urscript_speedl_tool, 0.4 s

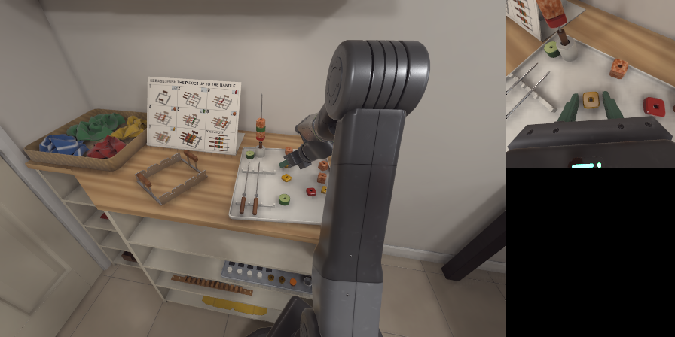R 136 528 687, -37 75 55, 83 0 56, 44. Base. Head 40 39. Camera 673, 0 63 78, 100 0 0

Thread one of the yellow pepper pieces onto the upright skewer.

speedl(in_tool([-0.001, -0.001, -0.001, 0.00, -0.01, 0.00]), a=5)
rq_move(212)
set_base([0.000, 0.000, 0.000])
set_head([0.00, 0.00])
